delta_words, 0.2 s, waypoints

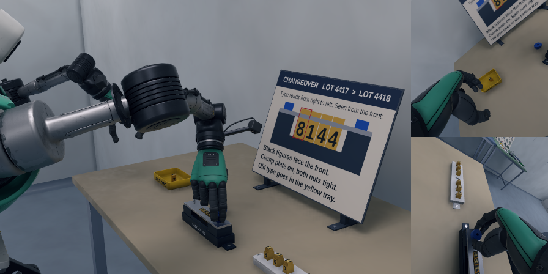R 13 444 980, 0 100 2, -4 2 -100, 18, tips 16 31 124, 23 65 126, 6 62 124, -10 43 56, -22 42 51. L -227 346 1291, 0 100 -1, -87 0 -49, 51, tips 15 -14 124, 23 -80 126, 6 -79 125, -10 -40 66, -21 -39 59. Base. Camera 511, -1 27 96, 100 4 0

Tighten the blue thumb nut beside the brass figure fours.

R right 1 near 1 tipaway 0 close 15t503522493i499487496m500492497r500500500l501499501 L right 0 open 1t500500500r500500500l500500499 B500500500
